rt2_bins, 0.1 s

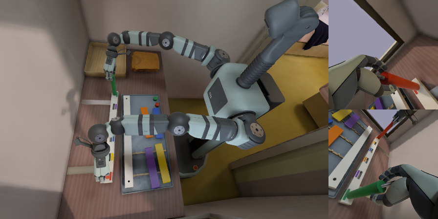R 647 -259 1006, 0 0 -100, 33 94 0, 38, tips 13 14 104, 20 65 106, 5 64 105, -9 33 55. L 661 269 1005, 0 0 -100, 6 -100 0, 38, tips 12 -14 104, 20 -65 105, 6 -64 105, -8 -34 55. Base. Camera 546 391 1727, -22 -49 -84, -98 11 19

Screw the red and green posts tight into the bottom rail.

0 128 128 128 128 128 128 141 128 130 128 128 126 129 128 126 128 128 128 128 128 128 128 128 128 128 140 128 126 128 128 129 128 128 130 128 128 128 128 128 128 128
